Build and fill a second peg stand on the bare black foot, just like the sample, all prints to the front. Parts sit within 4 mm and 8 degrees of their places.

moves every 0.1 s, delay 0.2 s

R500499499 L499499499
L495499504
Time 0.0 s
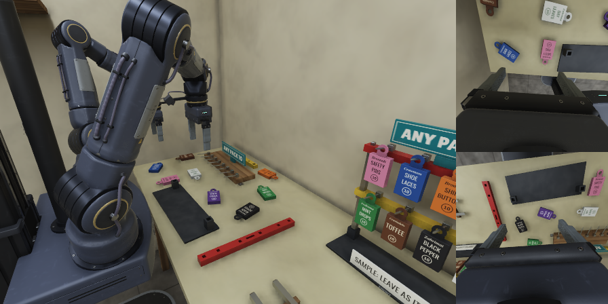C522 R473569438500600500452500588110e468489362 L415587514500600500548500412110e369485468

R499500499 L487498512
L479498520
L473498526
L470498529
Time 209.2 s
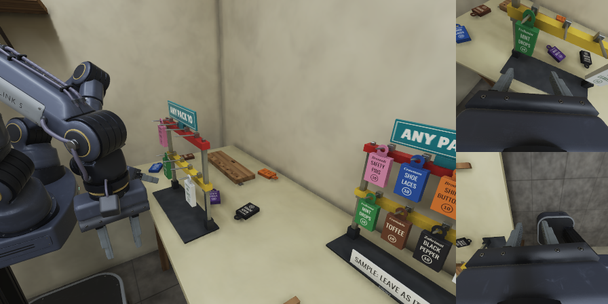C522 R445586339500600500415500447040e380486355 L421606453553562558579489440076e376514477

L476508548486490509500
L477508549486491508500
L478508550487491508500e463495550
L479508551487491508500
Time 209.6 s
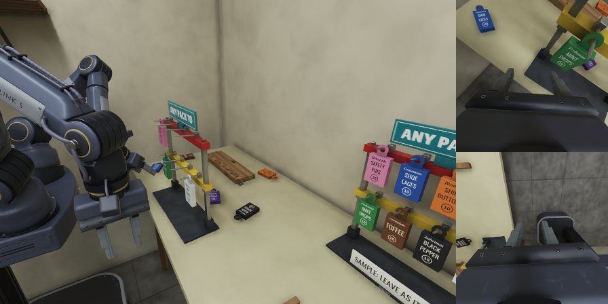C522 R445586339500600500415500447040e380486355 L411610474535580549588490455076e365510500

L481508551486491507500
L483507550487491506500
L486506551487491506500
L488506552487492506500
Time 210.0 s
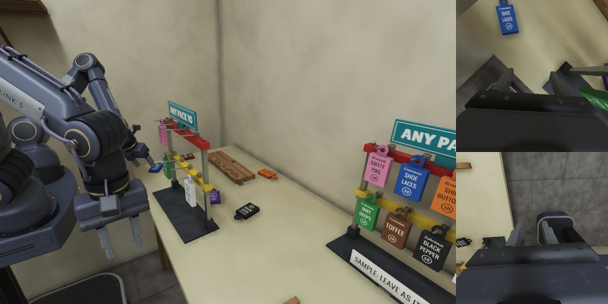C522 R445586340500600500415500447040e380486355 L403614496519592535595492469076e347509518

L490507553487492505500
L493509551488492504500
L497511550488493504500
L500514548488493504500
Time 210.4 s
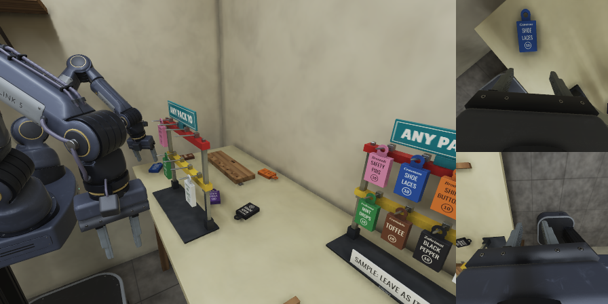C522 R445586340500600500415500447040e380486355 L399618522507598516599496484076e335513529

L502519534490494503500
L502522519492496502500
L501515508496498501500
hold
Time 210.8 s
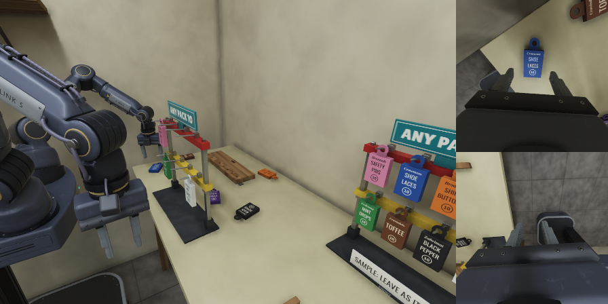C522 R445586340500600500415500447040e380486355 L400626537501600500600499493076e333525538

hold
hold
hold
hold
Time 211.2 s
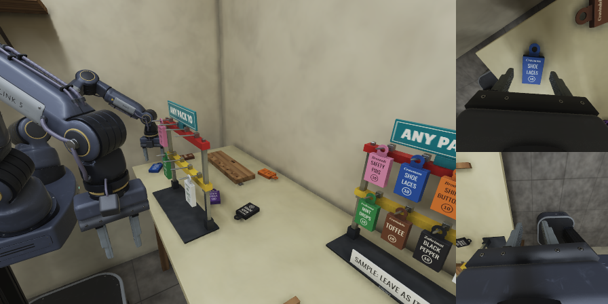C522 R445586340500600500415500447040e380486355 L400627538500600500600500494076e334526539

L500499499
hold
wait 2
L500510499
L500520498
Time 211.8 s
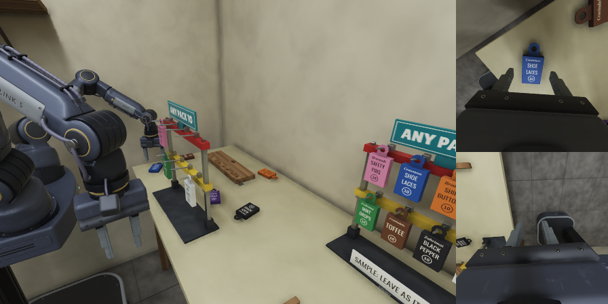C522 R445586340500600500415500447040e380486355 L400627538500600500600500494076e334526539

L500524499
L500521499500500500500
L499512500
hold
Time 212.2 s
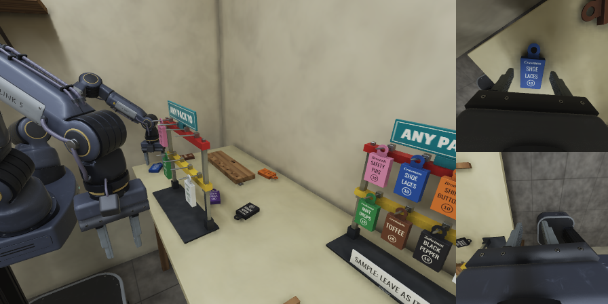C522 R445586340500600500415500447040e380486355 L400636537500600500600500494076e337532540

hold
L499499499500500500470
hold
hold
hold
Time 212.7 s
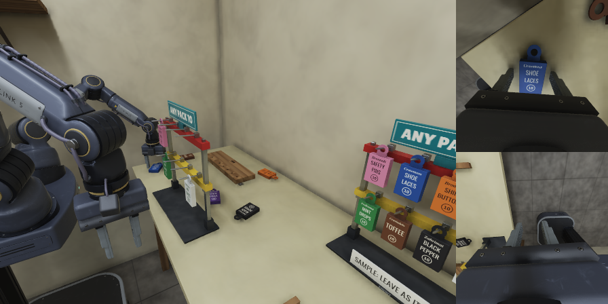C522 R445586340500600500415500447040e380486355 L400638537500600500600500493076e337532540

hold
hold
hold
hold
